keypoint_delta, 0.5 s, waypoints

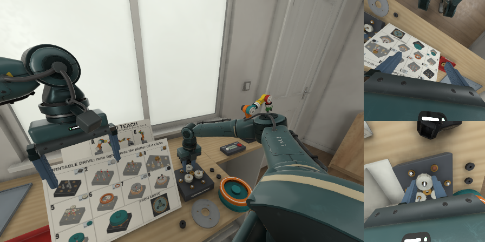R 35 491 528, 0 100 0, 90 0 44, 38. L -210 215 234, 0 100 0, -74 0 -68, 110. Base. Camera 571, 0 40 91, 100 0 0

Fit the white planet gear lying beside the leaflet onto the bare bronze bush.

R501513499506500504492500497 L500500500 B500500500
